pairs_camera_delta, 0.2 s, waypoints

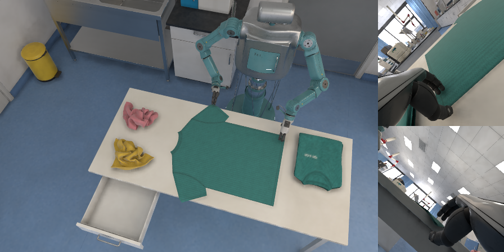R 183 -164 2276, -17 98 -4, -13 -7 -99, 40, tips 15 19 124, 21 74 125, 4 74 125. L 611 63 2090, 2 55 83, 29 -80 52, 40, tips 15 -19 124, 21 -74 125, 4 -74 125. Base. Camera 2678, -3 -52 -85

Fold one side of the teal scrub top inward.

R: position x=-2 y=+8 z=-6 rotation rx=+0.1 ry=+0.0 rz=+0.0 thumb thumb_x=+0 thumb_y=+0 thumb_z=+0 index index_x=+0 index_y=+0 index_z=+0 middle middle_x=+0 middle_y=+0 middle_z=+0 | L: position x=+0 y=+2 z=+2 rotation rx=-0.5 ry=-0.1 rz=+0.1 grip=-1 thumb thumb_x=+0 thumb_y=+0 thumb_z=+0 index index_x=+0 index_y=+0 index_z=+0 middle middle_x=+0 middle_y=+0 middle_z=+0 | base forward=+0 left=+0 turn_left=+0.0
